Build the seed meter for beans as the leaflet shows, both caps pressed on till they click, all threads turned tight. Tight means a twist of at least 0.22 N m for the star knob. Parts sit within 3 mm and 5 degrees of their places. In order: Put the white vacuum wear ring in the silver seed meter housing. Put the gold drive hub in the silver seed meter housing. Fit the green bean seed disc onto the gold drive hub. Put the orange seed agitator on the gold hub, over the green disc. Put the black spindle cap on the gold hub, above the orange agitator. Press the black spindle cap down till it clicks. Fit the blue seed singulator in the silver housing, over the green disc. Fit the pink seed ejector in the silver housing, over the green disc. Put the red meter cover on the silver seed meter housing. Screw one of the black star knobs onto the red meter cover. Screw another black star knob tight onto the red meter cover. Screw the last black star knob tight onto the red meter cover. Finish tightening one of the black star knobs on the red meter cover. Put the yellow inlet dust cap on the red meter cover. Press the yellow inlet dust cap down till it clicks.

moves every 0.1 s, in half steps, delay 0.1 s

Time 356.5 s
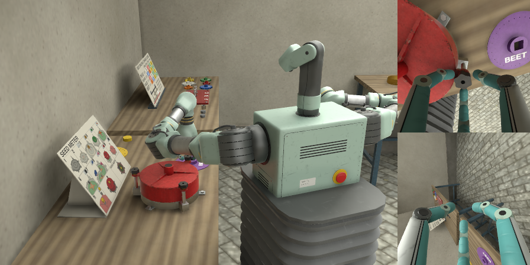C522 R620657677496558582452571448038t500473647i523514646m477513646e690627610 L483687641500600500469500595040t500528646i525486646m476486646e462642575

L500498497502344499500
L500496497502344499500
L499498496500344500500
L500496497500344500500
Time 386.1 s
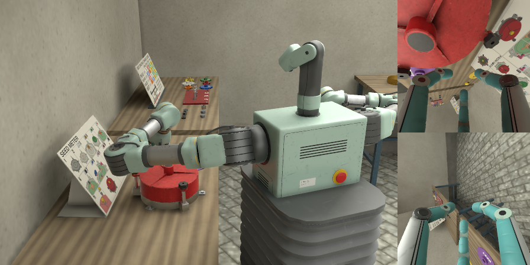C522 R620657677496558582452571448038t500473647i523514646m477513646e690627610 L446672622470585543428509432048t500532647i528484646m473484647e437636534

L428516464457434442500
L429518465457434445500
L437518469459440454500
L447516474464450463500
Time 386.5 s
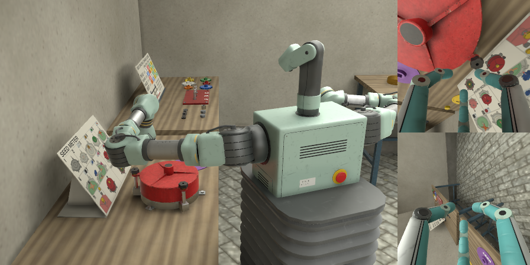C522 R620657677496558582452571448038t500473647i523514646m477513646e690627610 L435675616488598515458508410048t500532647i528484646m473484647e438631540

L466510481475466476500
L481504490487480487500
hold
L499498496
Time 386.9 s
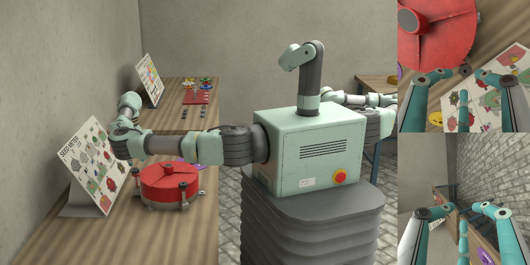C522 R620657677496558582452571448038t500473647i523514646m477513646e690627610 L430677614500600500476500403048t500532647i528484646m473484647e439629544

hold
hold
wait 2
L502498499
L503498500
